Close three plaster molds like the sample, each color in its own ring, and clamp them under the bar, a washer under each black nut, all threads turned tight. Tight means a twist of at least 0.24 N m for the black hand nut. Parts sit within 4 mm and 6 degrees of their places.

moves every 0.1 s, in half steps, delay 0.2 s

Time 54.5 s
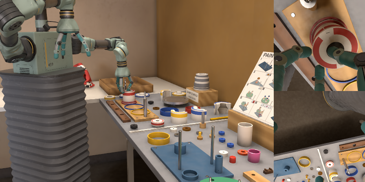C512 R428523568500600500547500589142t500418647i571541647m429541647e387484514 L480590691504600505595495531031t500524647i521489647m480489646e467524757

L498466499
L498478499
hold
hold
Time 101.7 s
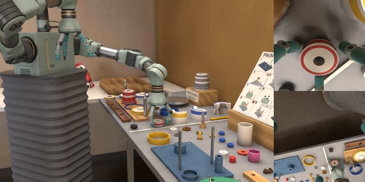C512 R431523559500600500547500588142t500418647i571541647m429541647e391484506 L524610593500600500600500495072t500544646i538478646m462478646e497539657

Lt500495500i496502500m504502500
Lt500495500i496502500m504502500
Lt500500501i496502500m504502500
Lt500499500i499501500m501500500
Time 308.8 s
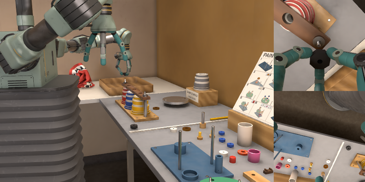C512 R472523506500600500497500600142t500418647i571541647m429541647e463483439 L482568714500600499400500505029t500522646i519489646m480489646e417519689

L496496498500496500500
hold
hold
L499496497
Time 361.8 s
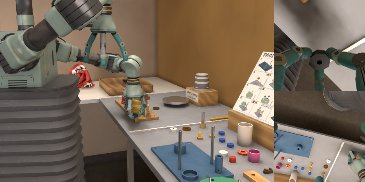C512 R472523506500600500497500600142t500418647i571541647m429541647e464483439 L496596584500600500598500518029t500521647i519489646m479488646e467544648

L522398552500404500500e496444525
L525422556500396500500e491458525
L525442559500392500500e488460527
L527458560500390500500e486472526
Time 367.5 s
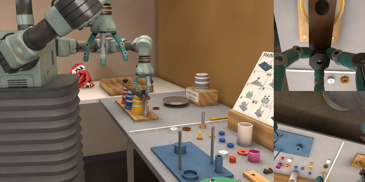C512 R472523506500600500497500600142t500418647i571541647m429541647e464483439 L510577618500600501572500569028t500521646i519489646m480488646e458520665

L497500496499654502500
L497500496499656502500
L497500496499656502500
L496500498500656500500
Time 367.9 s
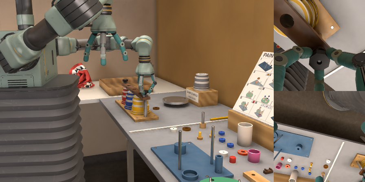C512 R472523506500600500497500600142t500418647i571541647m429541647e464483439 L510577618500600500600500499028t500521646i519489646m480488646e458516665

L495498497500654500500
L495500497500654500500
L495500497500654500500
L496500500499654502500
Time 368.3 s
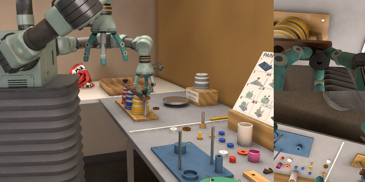C512 R472523506500600500497500600142t500418647i571541647m429541647e464483439 L511577618500600500570500429028t500521646i519489646m480488646e458512665

L496500500499654502500
L496500500500654500500
L496500500500654500500
L495500502500654500500
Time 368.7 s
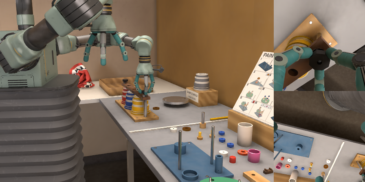C512 R472523506500600500497500600142t500418647i571541647m429541647e464483439 L511577618500600500499500400028t500521646i519489646m480488646e458509665

L495500502502654501500
L496500503502654501500
L496500503502652501500
L496500503500646500500
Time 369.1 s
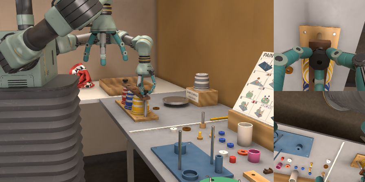C512 R472523506500600500497500600142t500418647i571541647m429541647e464483439 L510577617500600500429500430028t500521646i519489646m480488646e458506664

L498500504500610500500i482510491
hold
hold
hold
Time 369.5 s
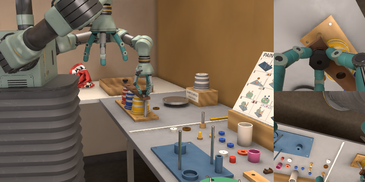C512 R472523506500600500497500600142t500418647i571541647m429541647e464483439 L510577617500600500400500492028t500521646i519489646m480488646e458503663

hold
hold
L497498501500500500500
hold
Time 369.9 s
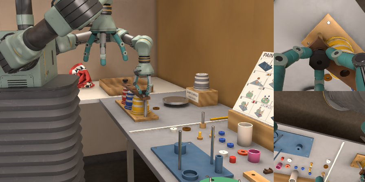C512 R472523506500600500497500600142t500418647i571541647m429541647e464483439 L510577617500600500400500500028t500521646i519489646m480488646e458503663

hold
hold
L497498501500500500500
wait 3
Lt500486493i483510491m518509491
L499498502500498500500t500493497i492505496m509505496
L501500503500492500500t500501500i500500501m500500501
L501500503500482500500t500502500i501499500m499499500
L499500502500466500500t500502500i502499500m497499500
L499500502501442498500t500503500i503498500m496498500
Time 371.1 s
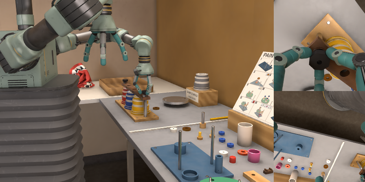C512 R472523506500600500497500600142t500418647i571541647m429541647e464483439 L510577617500600500400500499030t500522647i520488647m479488646e458503663

L497498501501414498500t500507500i505497500m494497500
L497496501501388498500t500507500m497498500
L496496498500370500500t500504500
L498496499500358500500
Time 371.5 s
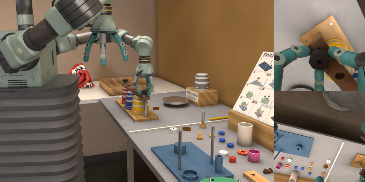C512 R472523506500600500497500600142t500418647i571541647m429541647e464483439 L510578618500600500403500476039t500527647i523486647m475486646e458504663

L496498498500352500500
L498496499500350500500
L497498501500348500500
L498496499500348500500
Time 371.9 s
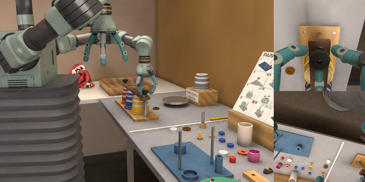C512 R472523506500600500497500600142t500418647i571541647m429541647e464483439 L510577618500600500440500420045t500531647i526485647m474485646e458506664

L498496499501348498500
L498498499501348498500
L498496499501348498500
L496498498500348500500
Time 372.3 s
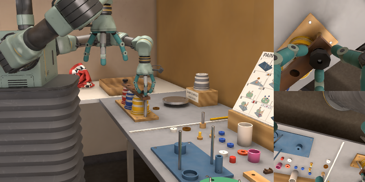C512 R472523506500600500497500600142t500418647i571541647m429541647e464483439 L510577618500600500513500401045t500531647i526485647m474485646e458509665

L496496500500348500500
L496498500500348500500
L497496501500348500500
L498498499500350500500
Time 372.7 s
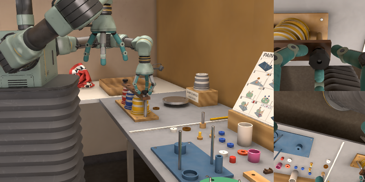C512 R472523506500600500497500600142t500418647i571541647m429541647e464483439 L510577618500600500579500438045t500531647i526485647m474485646e458512665

L498498499501350498500
L498498499500350500500
L498496499500348500500
L498496499500348500500
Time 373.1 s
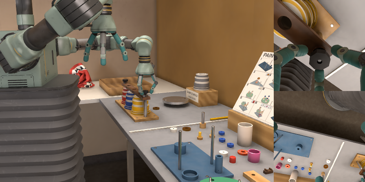C512 R472523506500600500497500600142t500418647i571541647m429541647e464483439 L510577618500600500599500510045t500531647i526485647m474485646e458516665

L498496499500348500500
L496498498500348500500
L498498499500348500500
L498498499500348500500
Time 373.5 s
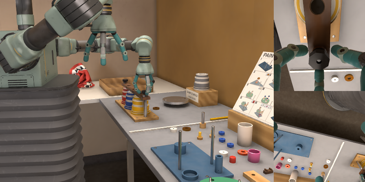C512 R472523506500600500497500600142t500418647i571541647m429541647e464483439 L510577618500600500564500577045t500531647i526485647m474485646e458520665

L498498499500348500500
L498496499500348500500
L498496499500350500500
L496496498500350500500
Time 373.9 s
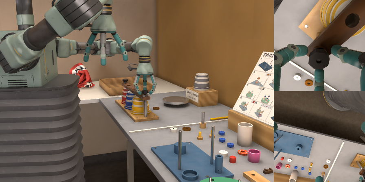C512 R472523506500600500497500600142t500418647i571541647m429541647e464483439 L510577618500600500492500600045t500531647i526485647m474485646e458525665

L496498498500356500500
L496498498500392500500
L498498499500434500500
hold
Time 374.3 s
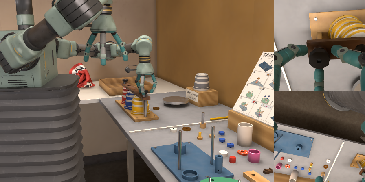C512 R472523506500600500497500600142t500418647i571541647m429541647e464483439 L510577618500600500425500566045t500531647i526485647m474485646e458529664

hold
hold
hold
Lt500495500i496503500m503502501
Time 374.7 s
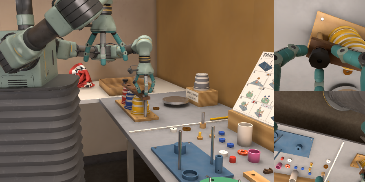C512 R472523506500600500497500600142t500418647i571541647m429541647e464483439 L510577618500600500409500542045t500531647i526485647m474485646e458531664

L496498500500506500500i495503500
L496498500500514500500t500495500i495503500m504502500
L496498500500528500500t500495500i495503500m505503500
L498496499500552500500t500495500i495503500m505503500
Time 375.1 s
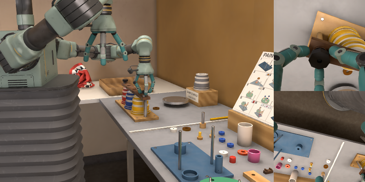C512 R472523506500600500497500600142t500418647i571541647m429541647e464483439 L510577618500600500410500543038t500526647i523487647m476486647e458531664

L498496499500580500500t500495500i499501500m505503500
L498498499500608500500t500496498i495504497m505503497
L498498499500628500500t500490495i486509493m514507493
L498498499500642500500t500485493i480513489m520510489
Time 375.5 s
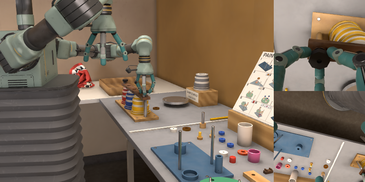C512 R472523506500600500497500600142t500418647i571541647m429541647e464483439 L510577618500600500424500565031t500523647i520488648m479488648e458530664

L498496499501648498500t500488495i484511492m517508492
L497496501501650498500
L497496501500652500500
L497496501500652500500t500487494i484511491m517508492
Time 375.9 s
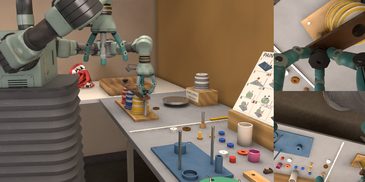C512 R472523506500600500497500600142t500418647i571541647m429541647e464483439 L510577618500600500485500599029t500522646i519488647m480489646e458525665

L497496501500652500500
L497496501500652500500t500486494i482512490m519509491
L497496501500652500500t500485493i481513489m520509490
L497496501500652500500t500484492i479515487m522511488
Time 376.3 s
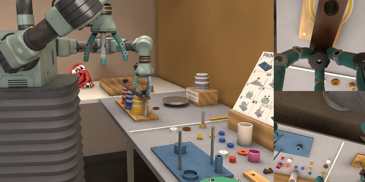C512 R472523506500600500497500600142t500418647i571541647m429541647e464483439 L510577618500600500558500581029t500522646i519488647m480489646e458521665

L497496501500652500500
L497496501500652500500
L497496501500652500500
L497496501500652500500
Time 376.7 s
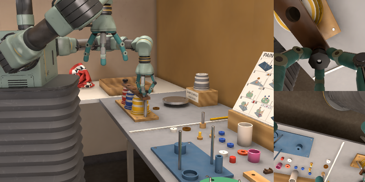C512 R472523506500600500497500600142t500418647i571541647m429541647e464483439 L510577618500600500598500518028t500522646i518488646m480489646e458516665

L497496501500654500500
L497496501500654500500
L498496499500654500500i480515488m523510488
L498496499500652500500
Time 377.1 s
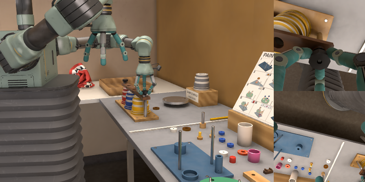C512 R472523506500600500497500600142t500418647i571541647m429541647e464483439 L510578618500600500582500443028t500522646i518488646m480489646e458512665

L498496499500652500500
L498496499500652500500
L497496501500652500500
L498496499500652500500
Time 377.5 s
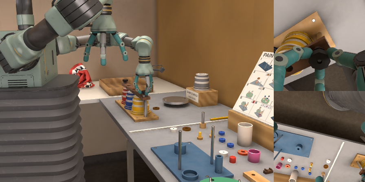C512 R472523506500600500497500600142t500418647i571541647m429541647e464483439 L510578618500600500519500402028t500522646i519489646m480489646e458509665

L498496499500652500500
L498496499500652500500
L498496499500654500500
L498496499500654500500
